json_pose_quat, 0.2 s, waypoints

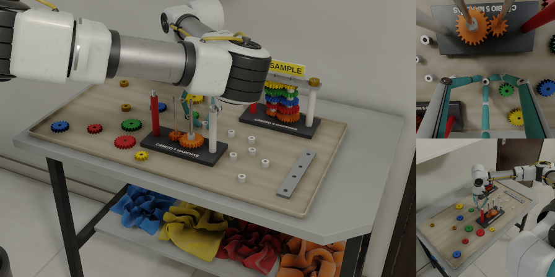R 609 -212 18, 0 0 -100, 44 90 0, 22, tips 0 -17 199, 15 9 199, -15 9 199. Base. Camera -379 -822 739, 71 43 -55, 52 -85 0
{"arm": {"position": [0.609, -0.212, 0.018], "rotation": [0.001, -0.227, -0.974, 0.001], "gripper": 0.022, "thumb": [0.000, -0.017, 0.199], "index": [0.015, 0.009, 0.199], "middle": [-0.015, 0.009, 0.199]}, "base": [0.000, 0.000, 0.000]}

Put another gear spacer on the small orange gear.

{"arm": {"position": [0.609, -0.212, 0.017], "gripper": 0.014, "thumb": [0.000, -0.012, 0.199], "index": [0.011, 0.007, 0.199], "middle": [-0.011, 0.007, 0.199]}}
